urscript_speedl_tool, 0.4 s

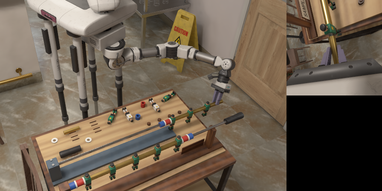R 463 1243 1313, -23 85 -47, -44 34 83, 20. Base. Camera 1371, 3 68 74, 100 -4 0

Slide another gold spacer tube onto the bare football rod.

speedl(in_tool([0.115, -0.002, 0.055, 0.00, 0.00, 0.00]), a=5)
rq_move(255)
set_base([0.000, 0.000, 0.000])
